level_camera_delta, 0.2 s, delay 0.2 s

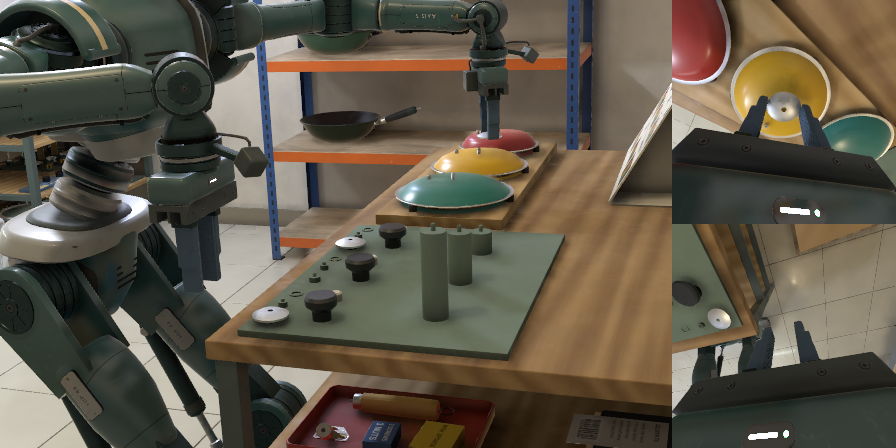R -166 347 1036, 0 100 -1, -36 -1 -93, 29. L 267 364 1845, 1 100 0, 8 0 -100, 45. Base. Camera 461, -2 28 96, 100 6 0

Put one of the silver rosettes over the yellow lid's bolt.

L482511499500500500492
